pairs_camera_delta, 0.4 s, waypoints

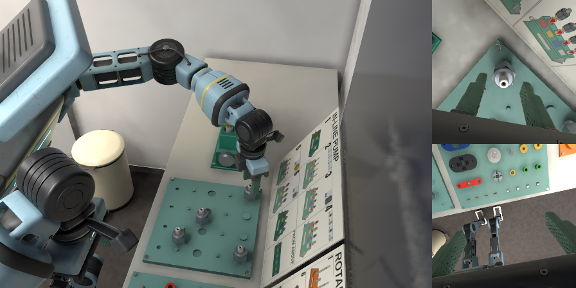R -192 199 669, 1 73 69, -17 68 -71, 110. L 98 108 1207, 2 72 69, 34 64 -69, 47. Base. Camera 982, -1 -72 -69

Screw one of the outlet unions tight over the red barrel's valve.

R: position x=+0 y=+0 z=+0 rotation rx=+0.3 ry=+0.0 rz=+0.0 | L: position x=+1 y=+27 z=+26 rotation rx=+0.0 ry=+0.1 rz=+0.0 | base forward=+0 left=+0 turn_left=+0.0
